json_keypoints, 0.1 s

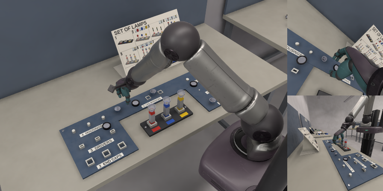R 616 99 115, 0 1 -100, 98 -18 -1, 41, tips 15 19 124, 23 75 125, 6 75 125, -10 40 66, -22 39 60. Camera -89 574 962, 55 -46 -70, -67 -75 -3
{"arm": {"points": [616.9, 98.2, 234.6, 586.4, 104.4, 114.7, 646.3, 93.5, 114.4], "thumb": [14.9, 18.9, 124.2], "index": [23.4, 74.8, 125.1], "middle": [6.1, 74.8, 125.3], "ring": [-10.1, 40.3, 66.2], "little": [-21.5, 39.0, 59.9]}}

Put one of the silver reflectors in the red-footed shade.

{"arm": {"points": [654.9, 114.2, 182.5, 625.1, 119.7, 62.5, 685.0, 108.8, 62.6], "thumb": [15.3, 18.6, 123.8], "index": [23.4, 75.8, 125.0], "middle": [6.0, 75.2, 124.7], "ring": [-10.1, 40.3, 66.3], "little": [-21.3, 39.0, 60.0]}}
